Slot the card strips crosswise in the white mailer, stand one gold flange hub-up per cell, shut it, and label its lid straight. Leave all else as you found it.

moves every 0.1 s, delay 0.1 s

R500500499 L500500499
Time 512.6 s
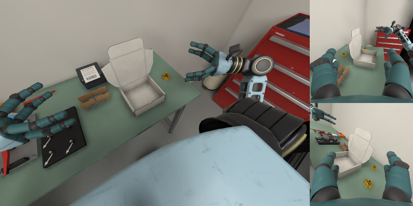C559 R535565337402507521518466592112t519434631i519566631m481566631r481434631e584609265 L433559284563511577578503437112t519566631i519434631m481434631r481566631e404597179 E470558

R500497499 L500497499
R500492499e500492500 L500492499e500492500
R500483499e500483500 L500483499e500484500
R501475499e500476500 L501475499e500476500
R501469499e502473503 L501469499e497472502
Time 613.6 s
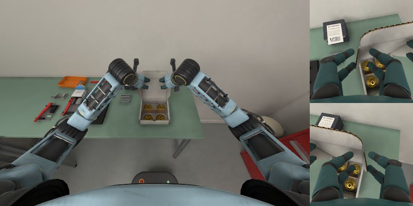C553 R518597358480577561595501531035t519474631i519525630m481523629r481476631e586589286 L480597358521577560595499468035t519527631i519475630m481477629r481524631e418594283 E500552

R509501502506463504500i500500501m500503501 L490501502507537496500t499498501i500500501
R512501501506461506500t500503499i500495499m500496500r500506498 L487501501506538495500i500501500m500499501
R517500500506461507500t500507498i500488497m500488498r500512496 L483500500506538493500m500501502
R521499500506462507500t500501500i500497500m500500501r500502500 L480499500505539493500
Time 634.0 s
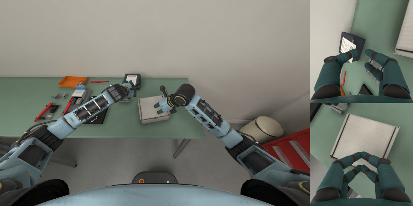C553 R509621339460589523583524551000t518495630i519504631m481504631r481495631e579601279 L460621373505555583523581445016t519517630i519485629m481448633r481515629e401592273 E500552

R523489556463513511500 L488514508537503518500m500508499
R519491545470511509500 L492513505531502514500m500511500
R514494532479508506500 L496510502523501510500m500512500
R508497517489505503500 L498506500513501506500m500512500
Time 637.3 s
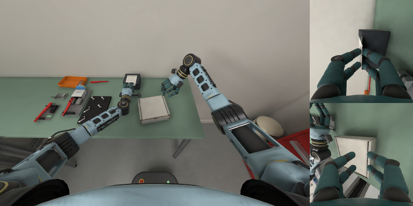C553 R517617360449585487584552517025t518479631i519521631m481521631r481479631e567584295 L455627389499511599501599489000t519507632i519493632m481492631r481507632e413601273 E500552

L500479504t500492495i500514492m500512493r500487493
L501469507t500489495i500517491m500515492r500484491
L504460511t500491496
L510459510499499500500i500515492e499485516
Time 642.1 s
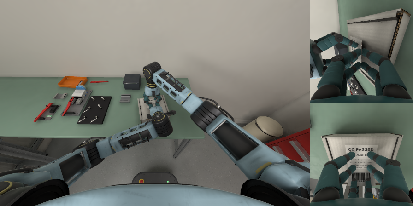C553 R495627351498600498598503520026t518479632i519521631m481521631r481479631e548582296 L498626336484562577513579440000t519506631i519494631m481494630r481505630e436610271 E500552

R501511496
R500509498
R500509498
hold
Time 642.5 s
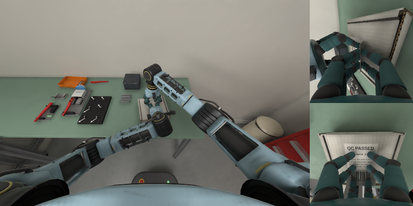C553 R496629350498600498598502520026t518479631i519521631m481520631r481479631e548583296 L498626336484562577513579440000t519506631i519494631m481493630r481505631e436610271 E500552

Rt501500500m500501501
Ri500500501
hold
hold
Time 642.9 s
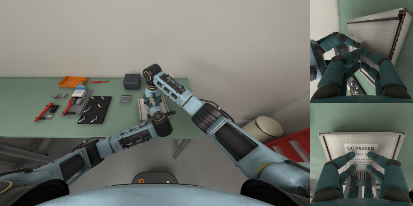C553 R496629350498600498598502520026t519479631i519521631m481520631r481479631e548583296 L498626337484562577513579440000t519506631i519494631m481493630r481506631e436610271 E500552

Rm500502501 Lt500505500i500497500m500497500r500505501
Lt500504499
hold
Lt500502499i500497500m500497500r500505501
Ri500500502m500502502 Lt500499499i500497500r500505501
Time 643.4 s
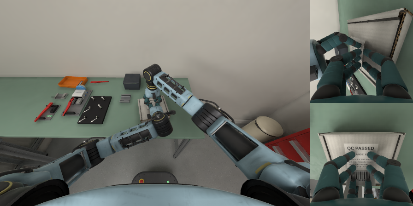C552 R496629350498600498598502520026t519479631i519521631m481520631r481479631e549583296 L498626337484561577513579440003t519512631i519492631m481491630r481510631e436610271 E500552

Lt500496499i500496500m500497499
Rt499500500
hold
Rm500503501
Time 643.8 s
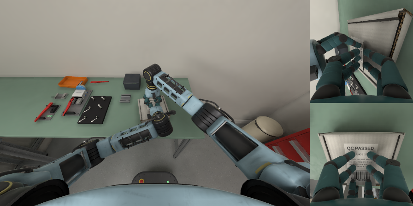C552 R496629350499600498598502520025t519479631i519521631m481520631r481479631e548583296 L498626337484561577513579440006t519510630i519488631m481488629r481513632e436610272 E500552

Lt500498501i500495501m500495501r500496500
Rm500504501 Lt500497501i500495501r500497500
Li500495501m500495501
Li500496501r500496500
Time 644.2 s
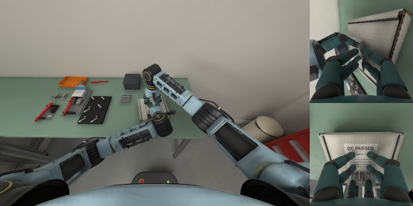C552 R496629351499600499598501520025t518479631i519521631m481520631r481479631e548583296 L498626337484561577513579440007t518508631i519485632m481485630r481511632e436610272 E500552

Rm500504502 Lt501500500r500496499
Rt501500500m500505502 Lt501502499
Lt501504499r500500499
L500501501t500504499r500502500
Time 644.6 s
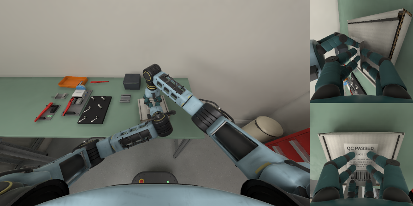C552 R496629350499600499598501520025t518479631i519521631m481520631r481479631e548583296 L498626337484561577513579440010t519508631i519482632m481483630r481509632e436610272 E500552

Lt499503499r500503500
Ri500501502 Lt499502500r500503500
L500500500t499500501
Ri500501501m500506501 Lt499497501
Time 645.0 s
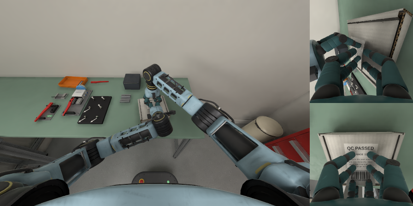C552 R496629351499600499598501520025t519479631i519521631m481520631r481479631e548583296 L498626337484561577513579440013t519511630i519482632m481483630r481511632e436610272 E500552

Lt499496501
Lr500499500
Rm500506502 L500501499499500500500t500497501r500498500
Rt499500500 L501502496t501499501r500498500
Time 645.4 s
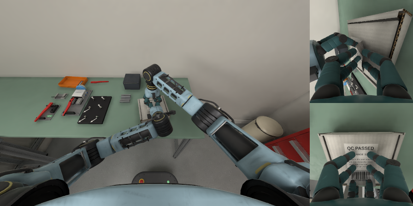C552 R496629351499600499598502520026t519479631i519521631m481521631r481479631e548583296 L498626337484561577513579440010t518507631i519482632m481483630r481511632e436610272 E500552

Ri500501502 L502503493t502501500r500499500
L503503490499501500500t502504499
L503502488t502504499e499501499
L504500485t501504499
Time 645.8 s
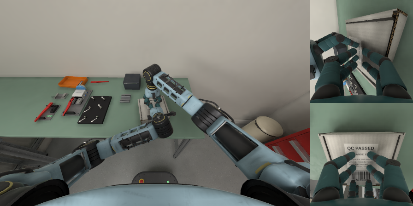C553 R496629350499600498598501520026t518479631i519521631m481521631r481479631e549583296 L499627334484562576513578439014t520512632i519482632m481483630r481510632e437611270 E500552

L505498482501500500500t500501498
L506497480t499498498
Rt501500500i500503502 L506498481t498494497
L505498482t497490496
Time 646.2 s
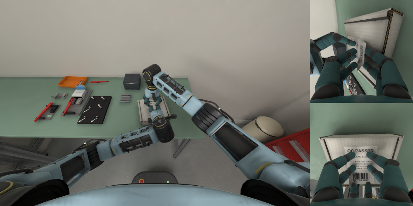C553 R496629350499600498598502519022t518479631i519518631m481523632r481479631e549583296 L500627330483561577513579440015t519512632i519482632m481483630r481510632e437611269 E500552

Rt501499500i500505502 L504498485t497489495
Ri500507502m500503501 L503498489t498490496
L502499495500501500500t501499500m500499501r500501500
Ri500508502m500502500 Lt502506503i500499499m500498501
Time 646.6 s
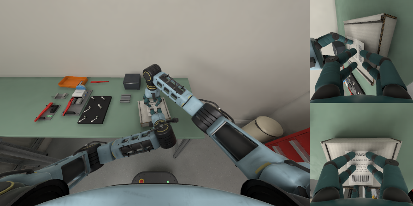C552 R496629350498600498598502520022t519479631i519517630m481523632r481479631e548583296 L501627326484562577513579440004t516502627i519482632m481483630r481510632e437612269 E500552

Ri500509503 Lt502508503
Rt500499501m500501501 Lt501506502i500499499
Ri500510503m500501501 Lm500499500
Ri500511503m500500501 L498497499t500515501i500495500m500494500r500514500
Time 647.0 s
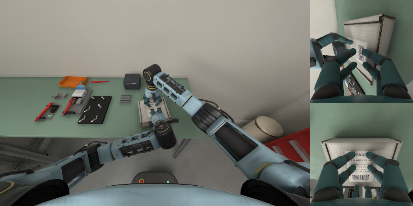C552 R495629350498600498598502520022t519479631i519518630m481523631r481479631e548583296 L501627326484561577512579440013t518510630i519481631m481481631r481511632e437612269 E500552

R501508501498499501500t499498501 L496492496t500520501i500489500m500489500r500519500
R501507501i500512503m500499500 L488485495502500500500t500517500r500517499
R501504500499500501500 L477477497505500501500
R500499499i500513504m500498500 L465474503510500502500e466493503
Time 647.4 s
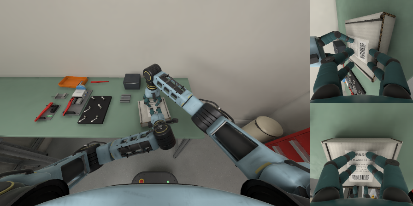C552 R495629350498600498598503521022t519479631i519518630m481523632r481479631e548583296 L498623325485561578512580441040t518528631i519472631m481472631r481527632e434612269 E500552

R500492496499501500500 L455475510514500503500t500501500e455489502
R502490489i500513503 L449478514517500504500e447485499
R504492479t500501499i500507501 L447478516519500504500e444482494
R506496472i500495498 L452480514518499504500e451481492
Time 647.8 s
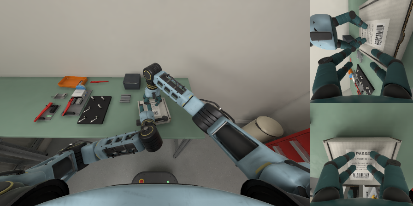C553 R496626347498600497598503520036t518478632i519530634m481521632r481479631e551585294 L483615327483547587509588454044t518530631i519470631m481470631r481530631e417607267 E500552

R506500469i500491497 L463484511514499503500e462483493
R506505475 L476490507509499502500
R504511485m500500499 L488496504505500502500
R502512494
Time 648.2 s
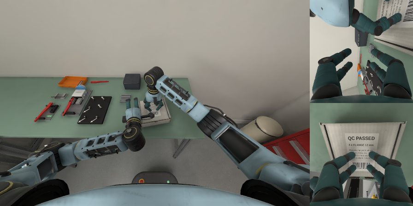C553 R498627339497600498598503520027t518479631i519523631m481521632r481479631e556591292 L470609332482532593507595468044t518530631i519470631m481470631r481530631e406603265 E500552

R501506498i500499500
R501497497
R502491493
R503491490
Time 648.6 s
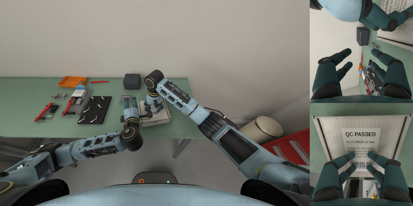C553 R498629337498600497598503520026t518479631i519521631m481521631r481479631e557591291 L470609332482531593506595470044t518530631i519470631m481470631r481530631e406602265 E500552

R503498487 L501499498
R502506488 L501499498
R502510492
R502505496
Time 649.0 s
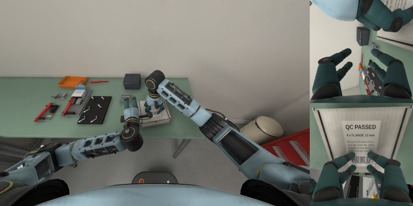C553 R498628334497600497598503520026t518479631i519521631m481521631r481479631e558594290 L470609332481531593506595470044t518530631i519470631m481470631r481530631e406602265 E500552

R502494499e504495504
R507482502499500503500e512488509
R515471506499500508500e525483511
R528468511497500515500e542481508
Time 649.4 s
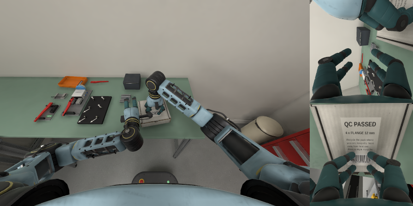C553 R501624334494600497598506520026t518479631i519521631m481521631r481479631e563591292 L470609332481531593506595470044t518530631i519470631m481470631r481530631e406602265 E500552

R541469516496500523500e554485500
R551471520494500528500e556492491
R556472522494500531500
R556473522494500532500
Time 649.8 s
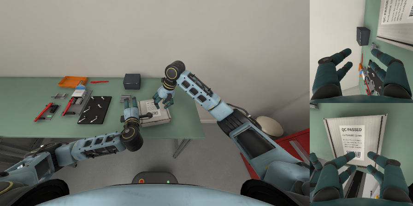C553 R513615340470595492593531519026t518479631i519521631m481521631r481479631e581587290 L470609332482531593506595470044t518530631i519470631m481470631r481530631e406602265 E500552

R555474522494500532500
R549477520495500528500
R538482515496501522500
R524488509497501515500
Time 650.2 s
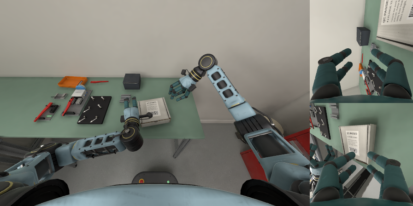C553 R530606347438577486576563515026t518479631i519521631m481521631r481479631e589587286 L469609332482531593506595470044t518530631i519470631m481470631r481530631e406602265 E500552

R511494504
hold
hold
R500499499
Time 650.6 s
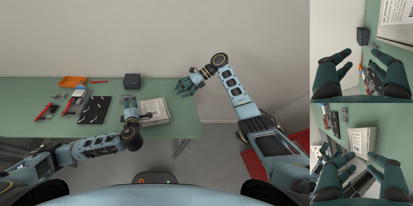C553 R535604349431571484569571514026t518479631i519521631m481521631r481479631e589586286 L469609332481531593506595470044t518530631i519470631m481470631r481530631e406602265 E500552

hold
hold
hold
hold
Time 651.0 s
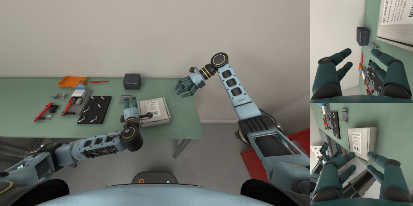C553 R535604349431571484569571513026t518479631i519521631m481521631r481479631e589586286 L469609332481531593506595470044t518530631i519470631m481470631r481530631e406602265 E500552

hold
hold
hold
hold
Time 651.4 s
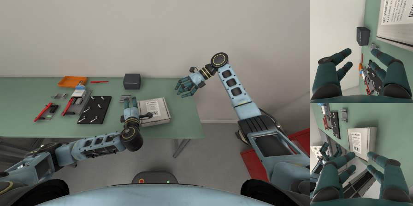C553 R535604349431571484569571513026t518479631i519521631m481521631r481479631e589586286 L469609332481531593506595470044t518530631i519470631m481470631r481530631e406602265 E500552

done
